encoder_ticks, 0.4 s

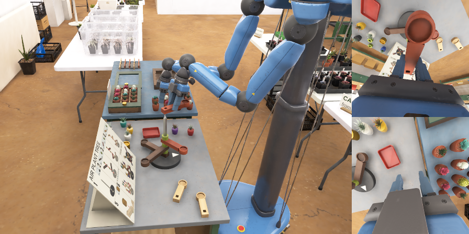R joints 14 8 93 1 -91 -4, 514 -320 191, 17 -3 -98, -17 -99 0, 45. L joints -37 17 103 -19 -109 55, 496 -11 316, 31 15 -94, -44 90 0, 29. Torso joints 834. Base. Camera 687 1136 989, -15 -83 -53, -99 16 2
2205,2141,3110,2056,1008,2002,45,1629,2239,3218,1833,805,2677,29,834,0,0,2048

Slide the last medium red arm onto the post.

2206,2141,3111,2056,1007,2002,45,1658,2281,3161,1807,777,2803,17,834,0,0,2048
